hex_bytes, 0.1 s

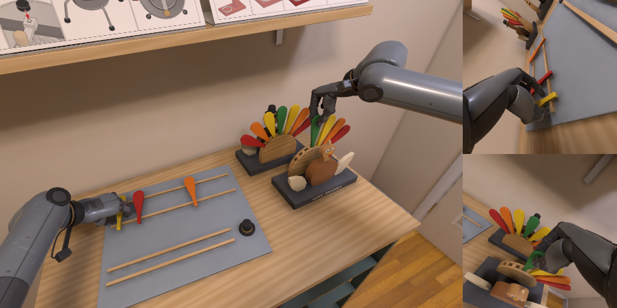R 234 358 569, -12 99 -1, -39 -4 92, 3, tips 17 34 124, 24 53 125, 6 54 124, -14 43 56. L -376 564 398, -13 92 38, -80 12 -58, 14, tips 17 -25 123, 25 -67 125, 6 -44 75, -13 -40 67. Camera 592, -3 64 77, 100 5 0

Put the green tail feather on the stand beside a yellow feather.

7FC80181A800800800FFF800800800800800800800800800800800800800800800800800800DB6800800800800800800800800800800800800
